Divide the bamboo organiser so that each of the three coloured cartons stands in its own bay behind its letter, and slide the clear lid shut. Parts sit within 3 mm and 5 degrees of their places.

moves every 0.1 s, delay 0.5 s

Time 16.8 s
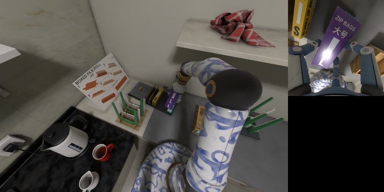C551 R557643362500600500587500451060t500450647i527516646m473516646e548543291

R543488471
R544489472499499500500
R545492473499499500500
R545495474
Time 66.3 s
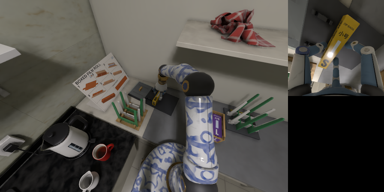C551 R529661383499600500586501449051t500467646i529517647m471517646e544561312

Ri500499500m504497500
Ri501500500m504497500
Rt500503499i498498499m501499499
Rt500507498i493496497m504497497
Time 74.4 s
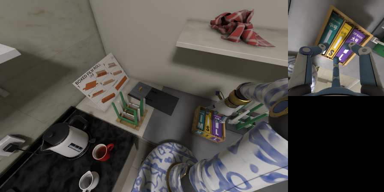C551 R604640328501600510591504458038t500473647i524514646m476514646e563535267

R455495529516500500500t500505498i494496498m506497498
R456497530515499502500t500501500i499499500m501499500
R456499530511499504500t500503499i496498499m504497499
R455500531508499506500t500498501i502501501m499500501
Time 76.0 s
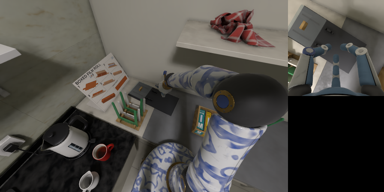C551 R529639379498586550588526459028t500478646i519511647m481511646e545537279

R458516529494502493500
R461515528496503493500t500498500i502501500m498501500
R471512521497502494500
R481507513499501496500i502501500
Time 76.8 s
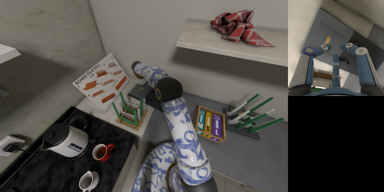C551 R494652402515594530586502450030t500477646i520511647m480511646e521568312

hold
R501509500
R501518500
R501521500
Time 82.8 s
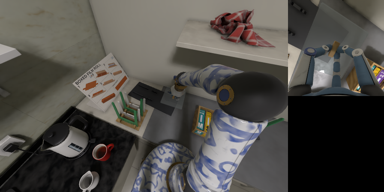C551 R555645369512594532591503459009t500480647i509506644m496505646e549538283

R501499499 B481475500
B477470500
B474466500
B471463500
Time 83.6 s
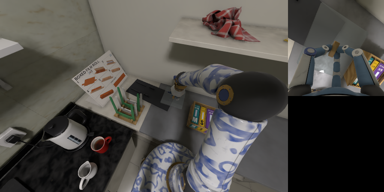C551 R555645369512594531591502458009t500480647i509506644m496505646e549538282

B467457500
B468458500
B469460500
B472463501
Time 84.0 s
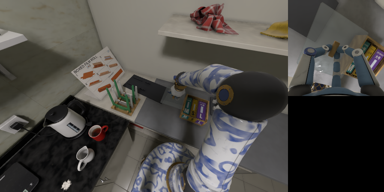C551 R555645369512594531591502458008t500480647i509506644m496505646e549539283

B475467500
B478471500
B481476500
B485481500
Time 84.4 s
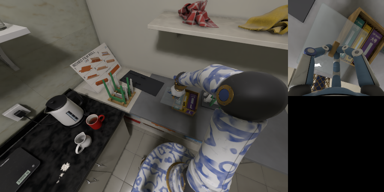C551 R555645369512594531591502458008t500480647i508505644m496505646e549539283

B490487500
B494492500
hold
hold
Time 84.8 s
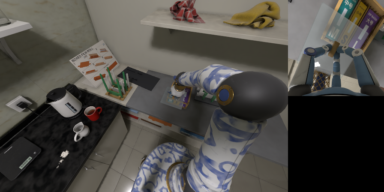C551 R555645369512594531591502458008t500480647i508505644m496505646e549539283

hold
hold
hold
R497500491
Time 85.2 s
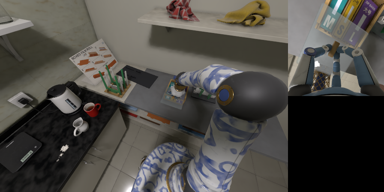C551 R555645369512594532591503458008t500480647i508505644m496505646e549539283

R493501481501500501500
R489501471
R487502466501500502500
R488505468501501502500m507489493
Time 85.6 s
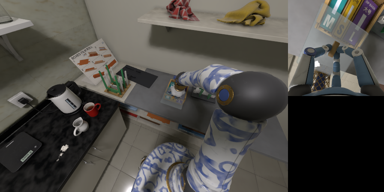C551 R555645369512594531591502458008t500480647i508505644m496505646e549539283

R491507474
R495510486500500501500
R498511495
R501508501
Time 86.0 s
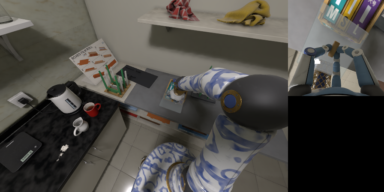C551 R552646360511594533591504458008t500480647i508505644m496505646e548536278

R501504503
R503501505
R504500507
R504501507m510492493
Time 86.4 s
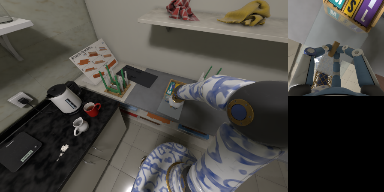C551 R549650351509594534591506458008t500480647i508505644m496505646e546534271

R503503506
R502503504
R501502502
hold
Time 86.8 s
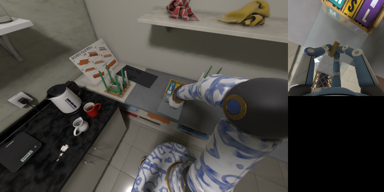C551 R550651353509594534590506458008t500480647i508505644m496505646e546535274

hold
R500499500
hold
hold
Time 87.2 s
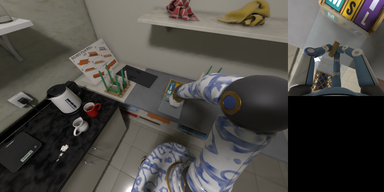C551 R551653355509594533590506458008t500480647i508505644m496505646e547536277

R501499501499500500500
R502498502
R503499504499500501500
R503499505
R504499506
R503499506
R504499507
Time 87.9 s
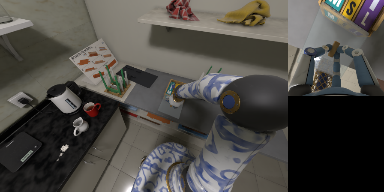C551 R551653356509594533591506458008t500480647i508505644m496505646e547536277

R504499508
R503499506
hold
hold
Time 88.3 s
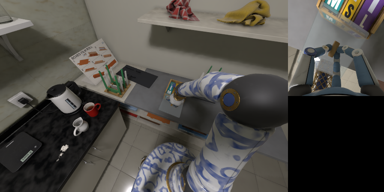C551 R552653358508594532590506458008t500480647i508505644m496505646e548537279

hold
Rm509490493
R501500501
R504500509
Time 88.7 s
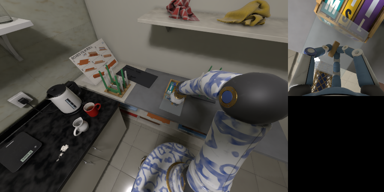C551 R554653361508594532590506458008t500480647i508505644m496505646e549538281

R509500519
R513500527
R515499531
R516499532
R516500533
R516500533e513516521
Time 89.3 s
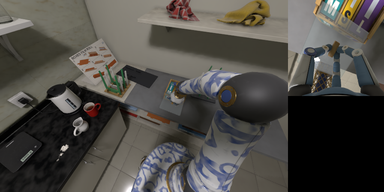C551 R555653362508594532591506458008t500480647i508505644m496505646e550538282

R515500532e512517520
R514500529501500499500e510516518
R512500524e507514515
R509500517
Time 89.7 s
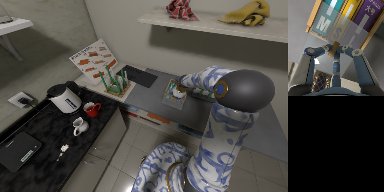C551 R560653375508594532591506458008t500480647i508505644m496505646e553543290

R506500511
R504500508
R503500507500500500500
R502500505
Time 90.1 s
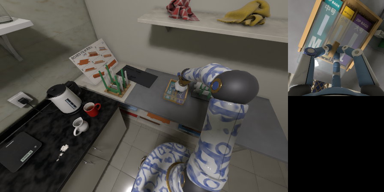C551 R566653388508594532591506458008t500480647i508505644m496505646e558550299

R501500502
hold
hold
R500499500t500505498i497498499m504495497
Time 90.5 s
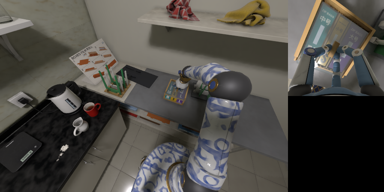C551 R569653394509594532591506458008t500480647i508505644m496505646e560553302

R500497500t500499500i499500500m501500500
R500495500i501500500m499500500
R500492500t500499500i502501500m499501500
R500489500t500499499m498501499
R500486500t500498500i503502500
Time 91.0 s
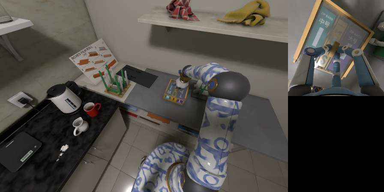C551 R570653395508594532591506458008t500480647i508505644m496505646e560554303

R500481500t500493500i509505501m488505500
R500476498501500500500t500499500i506503502m489504501
R498471492505500499500t500495500i509505502m486506501
R497468484509500499500t500492500i511506502m486507501
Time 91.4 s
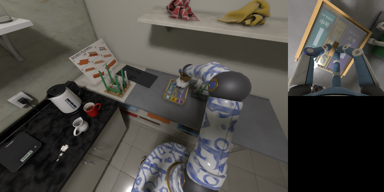C551 R570650395509594532591506458012t500478647i510506644m494506646e560553303

R496470478513500498500t500486500i515508501m484508500
R495475474516499498500t500483499i517509500m483509500
R494478473517499498500t500482500i517510500m483509500
R495479473516500498500t500482500i517510500m483510500
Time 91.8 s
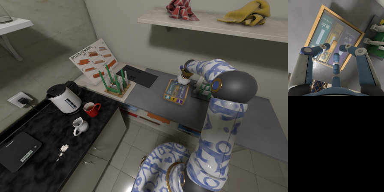C551 R570642394509594534591507458026t500474647i516510645m485510646e559551299

R496483479513500498500t500482500i517510500m484510500
R497488485509500499500t500482500i517510500m484510500
R498494493t500481500i517509500m484509500
R500498498501500500500t500482500i516509500m484509500
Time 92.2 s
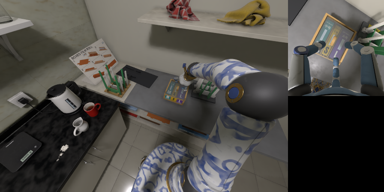C551 R568630385511585552591513461062t500458647i532519647m467519647e555539283

R500500500t500487499i516509499m484509499
Rt500494500
Rt500497500
Ri501501500
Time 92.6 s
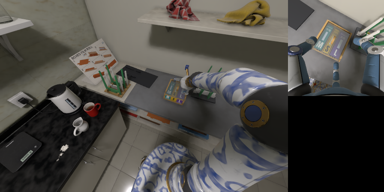C551 R566623378513574566591517463108t500435647i553531647m448531647e550533269

hold
hold
hold
hold
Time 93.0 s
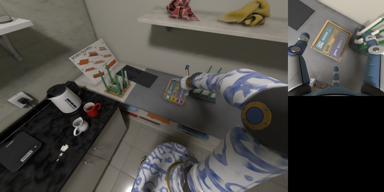C551 R566623378513574566592517464142t500419647i571541646m430541646e550533268

hold
hold
hold
hold
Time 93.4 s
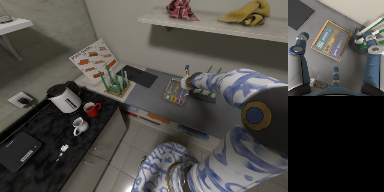C551 R566623378513574566592517464142t500418647i571541646m429541646e550533268

hold
hold
hold
hold
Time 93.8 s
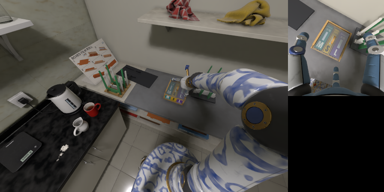C551 R566623378513574566592517464142t500418647i571541646m429541646e550533268

done
